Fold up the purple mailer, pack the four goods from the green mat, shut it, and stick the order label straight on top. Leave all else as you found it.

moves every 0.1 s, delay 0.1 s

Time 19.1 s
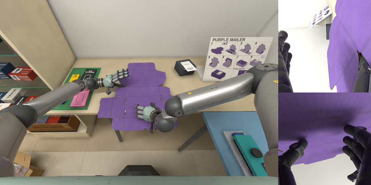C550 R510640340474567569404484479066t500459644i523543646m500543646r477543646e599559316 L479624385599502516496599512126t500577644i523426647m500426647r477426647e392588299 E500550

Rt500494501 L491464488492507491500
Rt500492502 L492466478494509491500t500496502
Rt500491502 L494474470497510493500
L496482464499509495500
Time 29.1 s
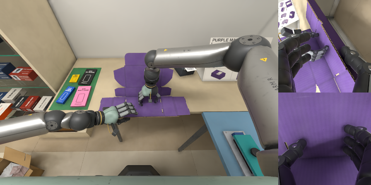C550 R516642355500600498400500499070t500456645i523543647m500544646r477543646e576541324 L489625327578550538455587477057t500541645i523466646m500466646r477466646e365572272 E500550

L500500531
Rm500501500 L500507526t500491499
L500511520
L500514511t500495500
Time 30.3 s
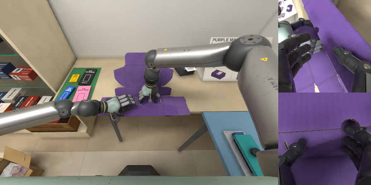C550 R516642355500600499400500499070t500456645i523543647m500543647r477543647e576540324 L488630340578550538455587478041t500525643i523466646m500466646r477466646e368575278 E500550

L501510501t500522503
Rt500500499 L501514501t500523503
L500516500t500525503
L500517500t500528503
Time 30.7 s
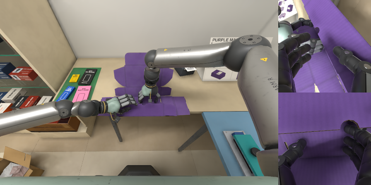C549 R516642356499600499400499499070t500455645i523543647m500543646r477543647e576541324 L488631340578549538456587479041t500525643i523466646m500466646r477466646e368576277 E500550

Lt500531503
Rr500503501 Lt500533502
Rt500499501 Lt500535502
Lt500536501
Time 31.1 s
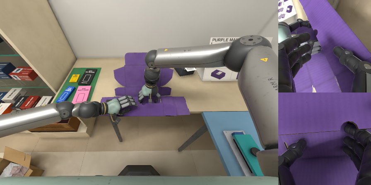C549 R516642356499600499400499499070t500456644i523543647m500543646r477543646e576541325 L488632339578549538456587478042t500526643i523466646m500466646r477466646e368576278 E500550

Lt500537501
Lt500537501
Lt500537500
Lt500538500
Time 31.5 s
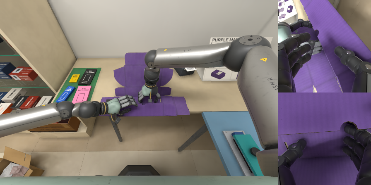C549 R516642356499600499400499499070t500456645i523543647m500543646r477543646e576541325 L489632339579549538456587479045t500529643i523466646m500466646r477466646e368576278 E500550

Lt500538500
Lt500539500
hold
Rt500498501 Lt500540499
hold
Lt500540499
Lt500540499
hold
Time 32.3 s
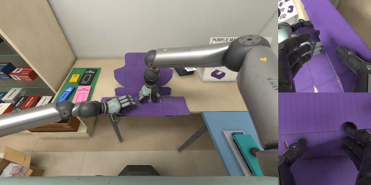C549 R516642356500600499400500499070t500456645i523543647m500543646r477543646e575541325 L489631339579548538457588479047t500530643i523466646m500466646r477466646e368576278 E500550

hold
hold
Lt500540499
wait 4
Rt500497500
hold
hold
Rr500503502
hold
Rt500497501 Lt500541499
hold
hold
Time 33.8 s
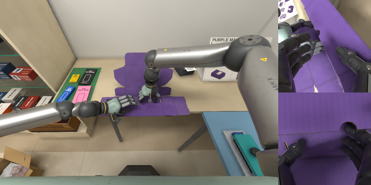C549 R516642356499600499400499499070t500455645i523543647m500543646r477543647e576541325 L489631339579548538457588479047t500531643i523466646m500466646r477466646e368576278 E500550

hold
hold
Rt500497500r500504501
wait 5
Lt500541498
Rr500504500
Rt500497500 L497511501
L498495499
Rr500504501 L497481494
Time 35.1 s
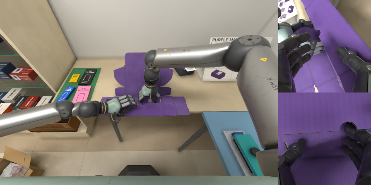C549 R516642356500600499400500499070t500455645i523543646m500543646r477543646e575540325 L489630339579549538456587478054t500538644i523466646m500466646r477466646e368575277 E500550

L494481481t500527497
L488488468t500511498
Rm500500501 L477496466t500490502
Ri500501500 L467501473t500473503
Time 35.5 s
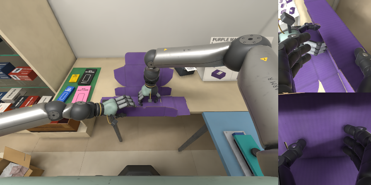C550 R516642355500600498400500498071t500455645i523543646m500543646r477543646e576540324 L484623328578550538455587478084t500568643i523466646m500466646r477466646e361568266 E500550

L460503482t500471502
L457503490499500499500t500492500i500502500m500502500r500502500
L456502496497499497500t500498499i500504500m500504500r500504500
L461501503492496493500t500499499
